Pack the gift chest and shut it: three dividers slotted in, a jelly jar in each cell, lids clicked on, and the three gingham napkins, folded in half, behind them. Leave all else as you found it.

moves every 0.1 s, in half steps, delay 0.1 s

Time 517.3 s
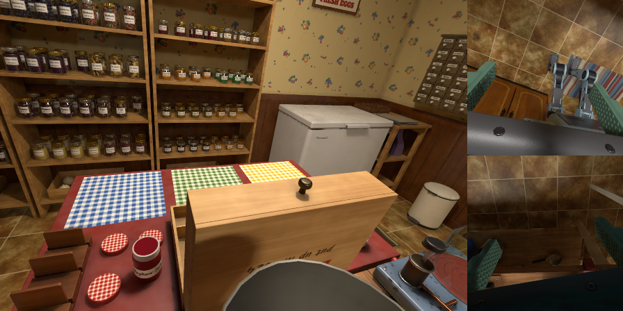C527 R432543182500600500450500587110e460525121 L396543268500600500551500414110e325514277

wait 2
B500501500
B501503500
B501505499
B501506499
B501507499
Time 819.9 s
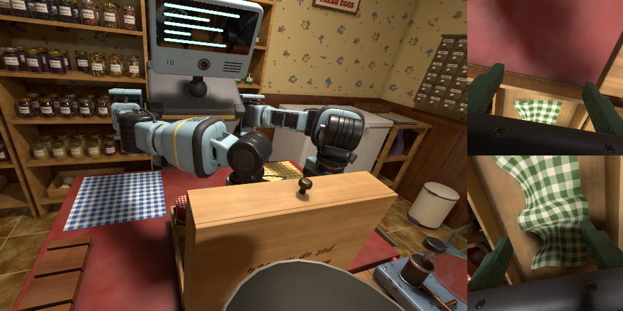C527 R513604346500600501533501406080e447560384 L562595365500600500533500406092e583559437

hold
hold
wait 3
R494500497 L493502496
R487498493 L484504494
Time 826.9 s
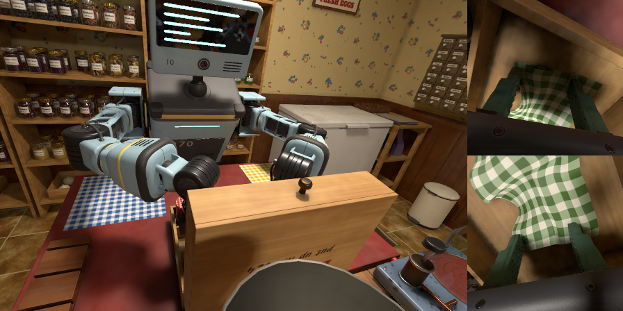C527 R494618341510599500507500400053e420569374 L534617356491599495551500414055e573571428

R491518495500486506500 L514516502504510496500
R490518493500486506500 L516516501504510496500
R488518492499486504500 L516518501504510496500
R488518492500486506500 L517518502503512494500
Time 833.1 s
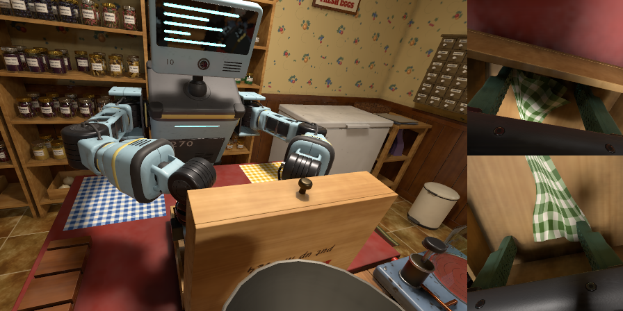C527 R489619338503600500534499406072e420568373 L542618358498600500533501406073e573570428

hold
R494528495
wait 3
R496524496 L504522498
R497518500 L501516496
R499516501 L500514492
R502514504 L498512490
R503514506 L495512490
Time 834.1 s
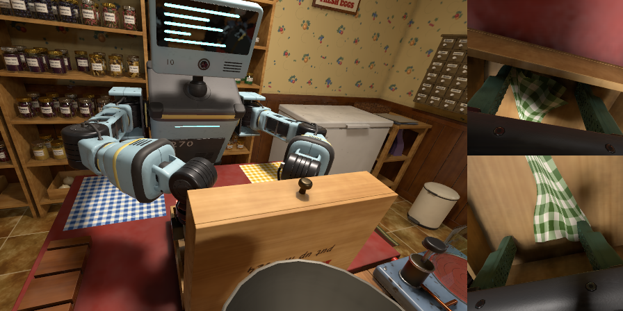C527 R489619339502600500533499406073e420568373 L542618357498600501534501406074e573570428

R505512507 L495510490
R503512506 L497510492
R502512504
hold
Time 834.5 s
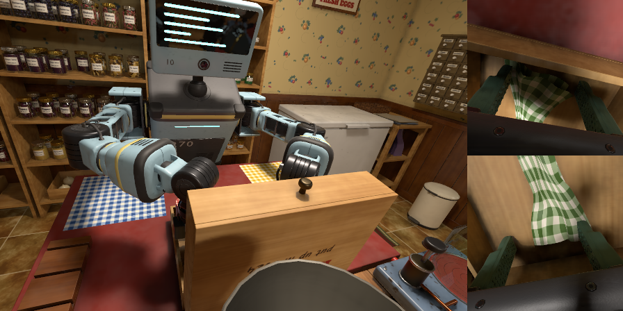C527 R489619339502600500533500405073e420568374 L541618356499600501533501406075e571570427

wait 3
R500510503
L500508497
R502508504 L500506497
R503504503 L499500499
R503496503 L497494497
R503486503503500503500 L497486497
R504478501 L497478500499502499500
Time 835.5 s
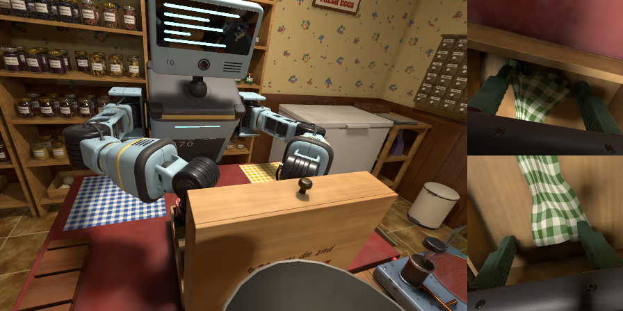C527 R490618340501600502533501406073e421567374 L541617355499600500533501406074e571569427

R506474503 L497474500
R506474500499498501500 L497474500499500499500
R506474497 L497474500
R506476497 L499476499
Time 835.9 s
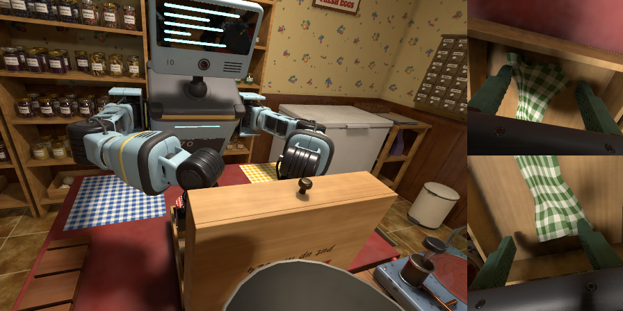C527 R491613340500600502533501406073e423565374 L541612355500600500533500405074e571567427

R506480497 L499480499
R504486496 L500486500
R503490497 L500490500
hold
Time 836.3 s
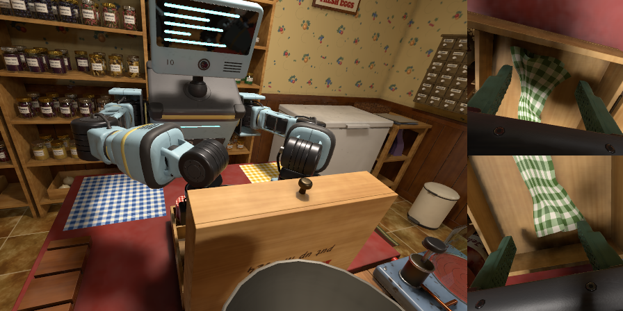C527 R492608339500600501533501406073e425562375 L540607355500600499533500405074e570564426

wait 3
R500500500
L500502500
hold
hold
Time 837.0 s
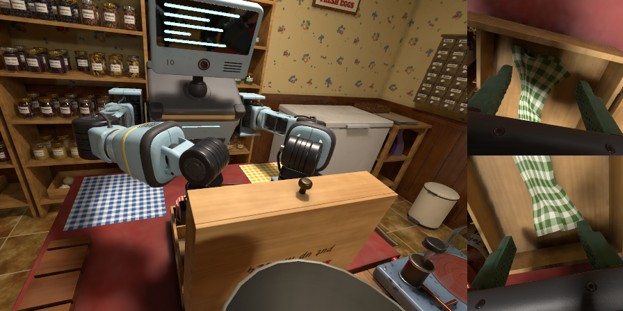C527 R492607339500600501533501406073e426562375 L540607355500600499533500406074e570564426

hold
R496496499500500500467 L501504496500498500460
R491492498 L501506490500492500460
R487488496500502500500 L501510484500486500460
R483484495 L501514479500484500474
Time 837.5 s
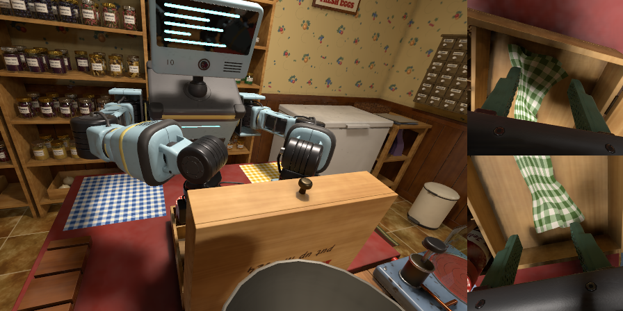C527 R491606339500600501533501406050e425562375 L540608354500600499536500407049e569564426

R481480494 L500516476500482500500
R481482494499500501500 L501514479500482500500
R484486496 L499512483500484500500
R489490498 L501508487500490500500
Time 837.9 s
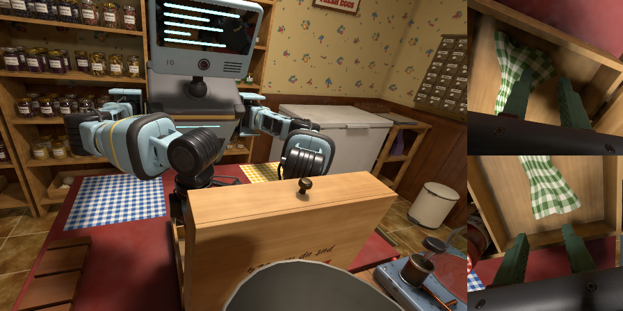C527 R487602337499600501533501405040e422560375 L541611349500600500549500413030e564566423

L500504494500496500500
hold
hold
R500500500
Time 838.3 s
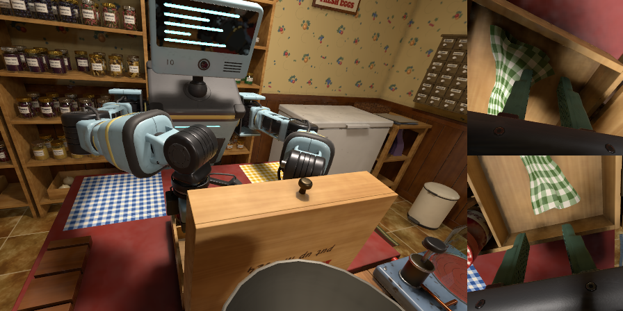C527 R486601337499600501533501405040e421559375 L540612348500600500551500414030e562566422

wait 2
L501502499500500500497
L501504499501502499500
L500508497503504500500
L500510497
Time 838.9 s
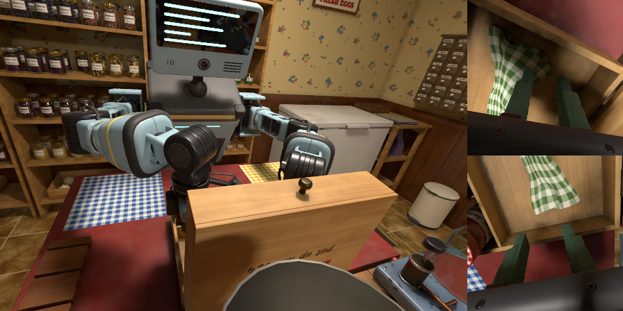C527 R486601337499600501533501405040e421559375 L541612348500600500551500414027e562566422

L500512497501502501500
L501514499500502500500
L500516500
L500514500
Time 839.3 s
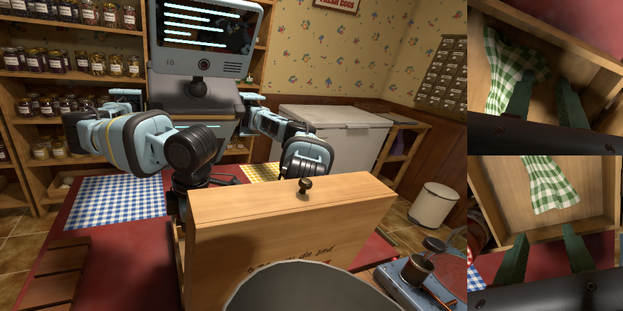C527 R486601337499600501533501405040e421559375 L541615347499600501549501413027e561568421

L500510500
L500506500
hold
hold
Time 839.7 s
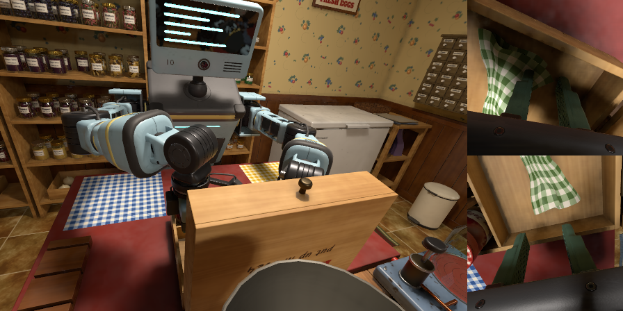C527 R486601337499600501533501405040e421559375 L541617347500600501549501413027e561569421

L500502500
hold
L500504500
L500504500
L500504500
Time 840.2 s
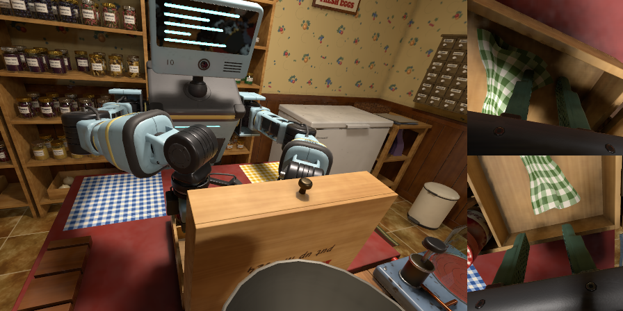C527 R486601337499600501533501405040e421559375 L541618347500600501549501413027e561569421

L500504500
hold
L500506500
hold
hold
L500506500500500500473
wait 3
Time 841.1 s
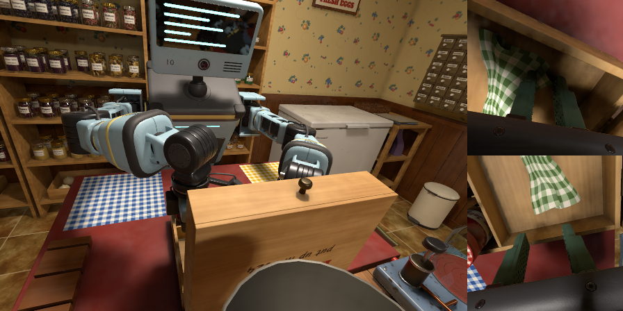C527 R486601337499600501533501405040e421559375 L541618347500600501549501413006e561569421

hold
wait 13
L501500499500502500500
L500494500499502499500
R500498500 L500482503497504497500
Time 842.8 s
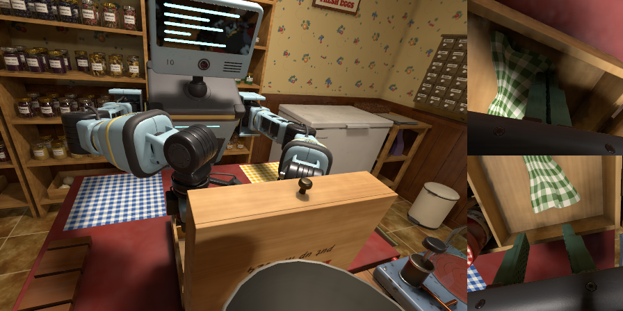C527 R486601337499600501533501405040e421559375 L541617347500600501548501412002e562569421

R500496500499500499500 L499470504496504499500
R500494500 L497464506496504499500
R500494500 L496462504494506497500
L495462506494508497500
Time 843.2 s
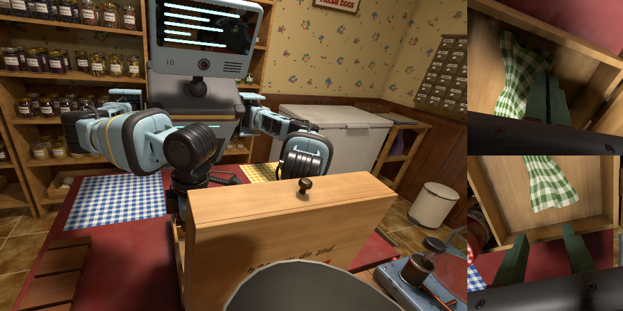C527 R486600337500600500533500405040e421559375 L540610348502600497545496411002e564565423

R500496500 L493462507496506499500
R500494500 L493462507496506499500
L493464507497506497500
R500496500 L493464507497508497500
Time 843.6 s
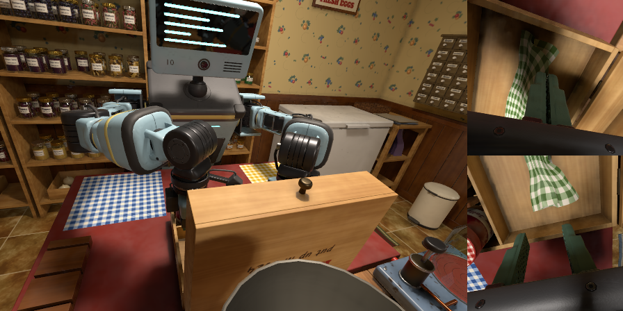C527 R486599337500600500533500405040e421558375 L539603350503600494541493409002e565562424

R500494500 L492464509496508499500
L493462507494506497500
R500496500 L493462507494506497500
R500496500 L493468507496506499500
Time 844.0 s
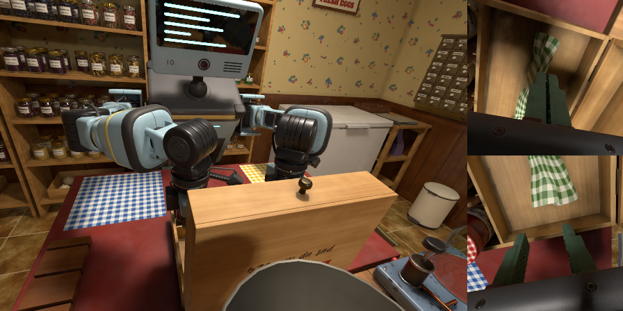C527 R486598337500600500533500405040e421558375 L537594351504599490536489407002e566558425

R500496500 L495472506497506500500
L496478504499504499500
R500498500 L497486503499502499500
L499492501
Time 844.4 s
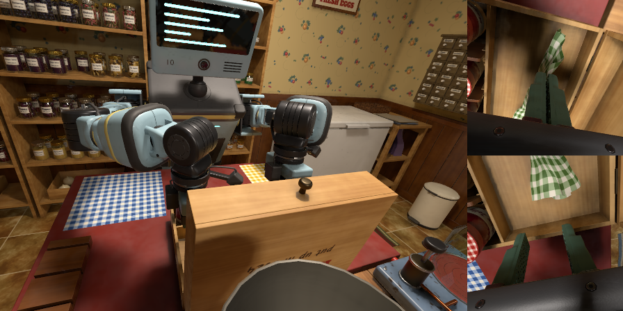C527 R486598337500600500533500405040e421557375 L536588353505599488532487406002e567555427

hold
L500500500
hold
hold
